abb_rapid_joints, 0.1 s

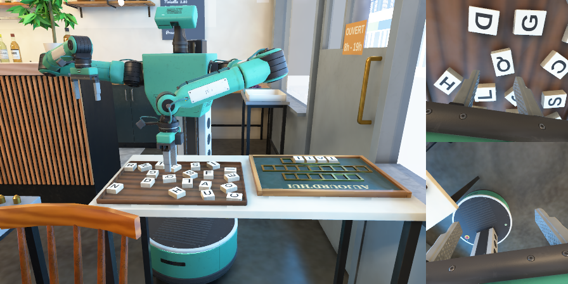R joints 108 70 -84 133 -70 102 -104, 387 -300 254, 0 0 -100, -18 -98 0, 110. L joints 101 34 -113 100 97 -73 -23, 591 158 69, 0 0 -100, -100 -8 0, 51. Torso joints 568. Base. Camera 1423 530 429, -92 -25 -30, -26 97 -1
T_ROB_R: MoveAbsJ [108.3,70.2,-84.2,133.0,-69.5,102.1,-104.0], vmax, fine, tool0;
T_ROB_R: g_MoveTo 110.0;
T_ROB_L: MoveAbsJ [101.4,34.4,-112.8,99.5,96.7,-72.6,-23.3], vmax, fine, tool0;
T_ROB_L: g_MoveTo 51.0;
Set_torso [568.1];
Set_base [0.0,0.0,0.0];

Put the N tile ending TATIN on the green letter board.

T_ROB_R: MoveAbsJ [108.4,70.2,-84.1,133.0,-69.4,102.2,-104.0], vmax, fine, tool0;
T_ROB_L: MoveAbsJ [100.3,26.9,-111.8,91.4,98.5,-72.7,-24.9], vmax, fine, tool0;
Set_torso [567.2];
Set_base [0.0,0.1,0.0];
